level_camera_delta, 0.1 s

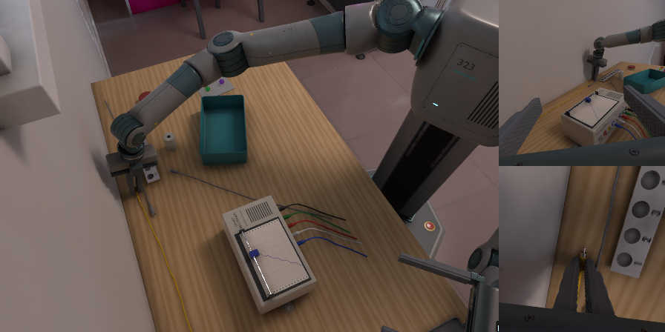R -359 932 524, -20 97 -11, 86 22 46, 10. L 267 661 150, -89 16 42, 41 -6 91, 128. Base. Camera 948, -1 84 55, 100 1 0

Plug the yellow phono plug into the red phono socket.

R499502500500500500491 L500500500 B500500500
